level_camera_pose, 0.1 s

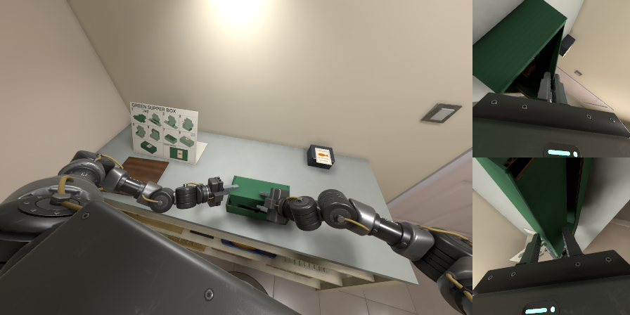R 101 585 301, -46 70 55, -19 52 -83, 42. L -4 595 362, 87 33 37, 14 -89 44, 6. Base. Camera 1573, 0 74 67, 100 0 0
R525646325454570555481552417042 L499649341587533537514411544006 B500500500

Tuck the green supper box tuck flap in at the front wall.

R525650324454569556481554418041 L499651339588526539512407536001
